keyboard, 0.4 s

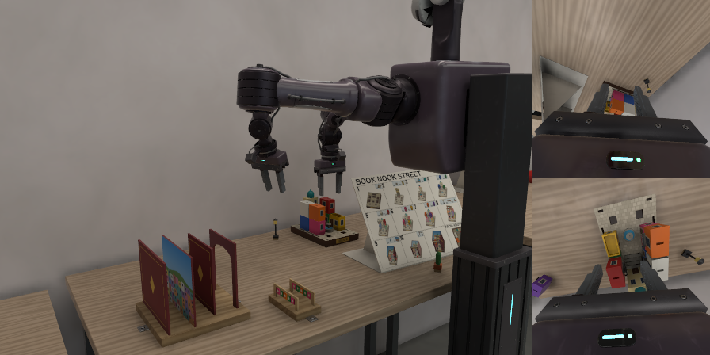R 229 363 1591, 0 100 0, -91 0 -42, 64. L 23 291 1341, 20 95 25, -79 0 61, 42. Base. Camera 532, 0 19 98, 100 2 0

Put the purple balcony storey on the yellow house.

R> d72 r2 w76 e13
